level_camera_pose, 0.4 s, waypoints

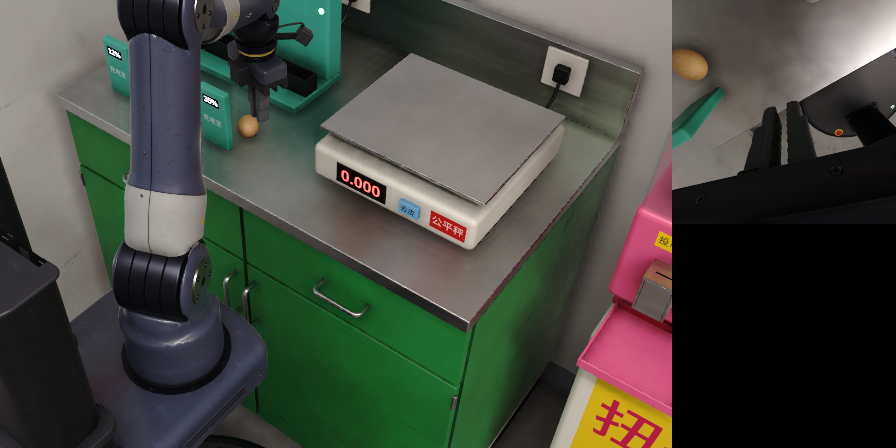R -119 893 1186, -1 100 0, 62 0 -79, 9. Camera 1049, 1 70 71, 100 -2 0
R470723547499600500562500421009

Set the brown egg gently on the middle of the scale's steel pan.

R470723548498600499564500423045
